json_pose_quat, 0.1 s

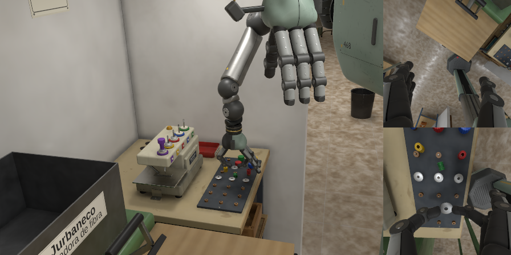R 352 -412 86, 0 0 -100, -93 36 0, 19, tips 0 -21 129, 23 86 141, 0 16 131, -23 90 139. L 442 301 623, 0 0 -100, 0 -100 0, 126, tips 0 76 145, 23 -74 147, 0 -74 147, -23 -74 147. Base. Camera 678 895 803, -12 -92 -37, -99 16 -7
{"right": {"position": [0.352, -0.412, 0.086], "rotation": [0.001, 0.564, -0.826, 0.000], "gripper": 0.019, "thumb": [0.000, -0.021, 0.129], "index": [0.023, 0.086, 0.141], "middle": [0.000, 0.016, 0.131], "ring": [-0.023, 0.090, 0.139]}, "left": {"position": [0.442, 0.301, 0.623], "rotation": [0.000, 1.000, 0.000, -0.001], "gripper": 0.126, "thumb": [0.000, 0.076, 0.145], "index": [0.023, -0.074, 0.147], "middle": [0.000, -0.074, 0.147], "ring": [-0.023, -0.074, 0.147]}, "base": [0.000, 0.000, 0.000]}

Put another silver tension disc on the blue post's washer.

{"right": {"position": [0.378, -0.437, 0.120], "rotation": [0.001, 0.557, -0.831, -0.001], "gripper": 0.004, "thumb": [0.000, -0.018, 0.128], "index": [0.023, 0.085, 0.142], "middle": [0.000, 0.011, 0.129], "ring": [-0.023, 0.088, 0.140]}, "left": {"position": [0.442, 0.301, 0.624], "rotation": [0.000, 1.000, 0.000, 0.000]}}
